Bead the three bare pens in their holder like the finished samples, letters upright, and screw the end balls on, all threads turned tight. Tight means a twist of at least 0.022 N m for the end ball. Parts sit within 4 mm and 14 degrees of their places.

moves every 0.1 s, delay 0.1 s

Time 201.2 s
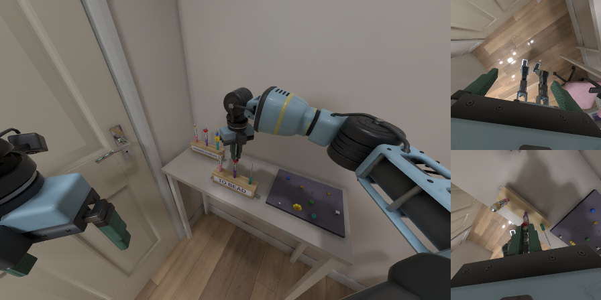C537 R510592363501600501599499515011e571545316 L446563273500600500597500525110e377508239

R500500500500556500500
R500500500500556500500
R500500500500556501500
R500500500500556501500
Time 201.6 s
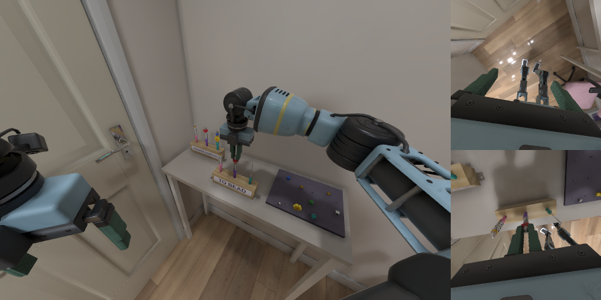C537 R510592363501600501577500437011e571545316 L446563273500600500597500525110e377508239

R500500500500556500500
R500500500500556500500
R499500500500556500500
R500500500500556500500
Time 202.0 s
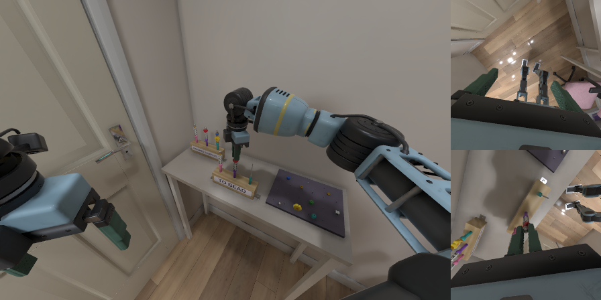C537 R510592363500600501505501400011e571545316 L446563273500600500597500525110e377508239

R500500500500556500500
R500500500500556500500
R500500500500556500500
R500500500500556500500e500497500
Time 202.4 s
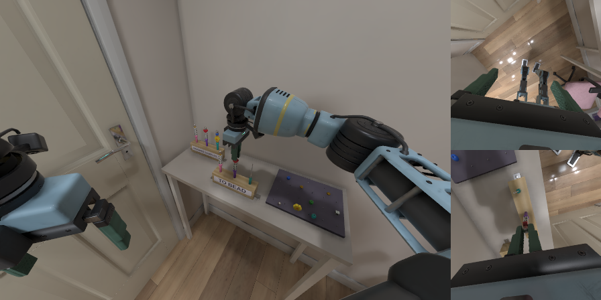C537 R510592363500600501429501429011e571546316 L446563273500600500597500525110e377508239

R500500500500556500500
R500500500500556500500
R500500500500556500500
R500500500500556500500
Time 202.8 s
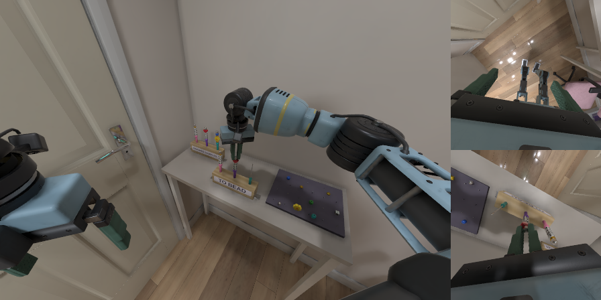C537 R510592363500600501400500505011e571545316 L446563273500600500597500525110e377508239

R500500500500556500500
R500500500500556500500
R500500500500556500500
R500500500500556500500
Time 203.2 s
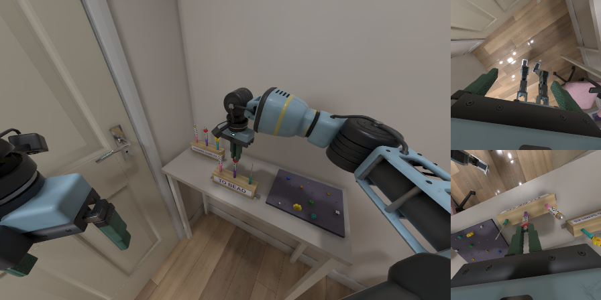C537 R511592363500600501436499577011e571546316 L446563273500600500597500525110e377508239

R500500500500556500500
R500500500500556500500
R500500500500553500500
R500500500500533500500
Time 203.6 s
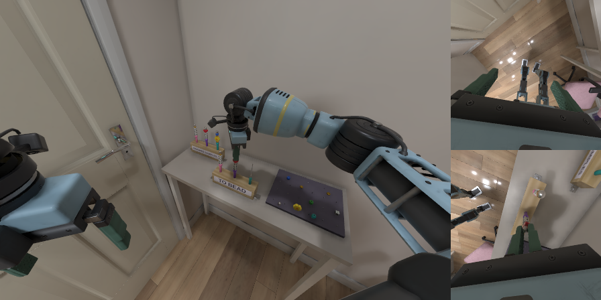C537 R510592363501600501514499599011e571547316 L446563273500600500597500525110e377508239

R500500500500512500500
hold
hold
R500500500500499500507
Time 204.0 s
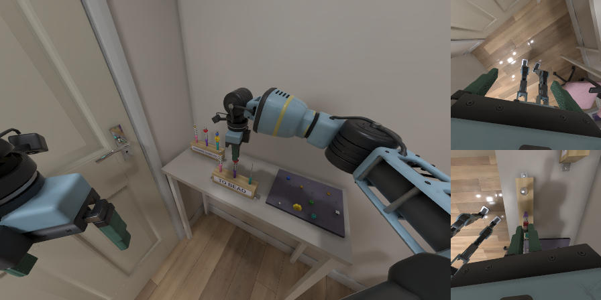C537 R510592363501600501533499594011e571547316 L446563273500600500597500525110e377508239

hold
hold
hold
R500500500500496500500
